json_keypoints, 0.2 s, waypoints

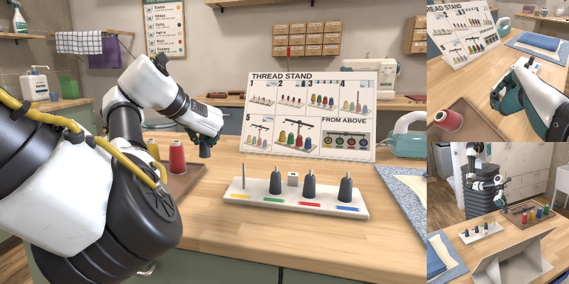R 486 -533 133, 58 -9 -81, -16 -99 0, 9, tips 15 29 124, 16 61 126, 6 45 63, -10 42 56, -22 42 51. Base. Camera -147 -407 317, 94 -22 -28, -23 -97 -2
{"arm": {"points": [417.0, -521.4, 230.3, 488.5, -518.4, 132.9, 483.8, -547.1, 132.9], "thumb": [15.1, 28.7, 124.2], "index": [15.5, 61.0, 125.6], "middle": [6.4, 44.8, 62.7], "ring": [-10.0, 41.9, 56.0], "little": [-21.9, 41.9, 50.8]}, "base": [0.0, 0.0, 0.000]}

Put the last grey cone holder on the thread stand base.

{"arm": {"points": [392.1, -557.2, 240.2, 460.6, -570.1, 142.1, 454.3, -589.1, 142.2], "thumb": [16.2, 43.3, 120.2], "index": [17.9, 46.8, 120.4], "middle": [6.3, 44.8, 62.6], "ring": [-10.4, 41.4, 56.7], "little": [-21.4, 41.5, 51.0]}}
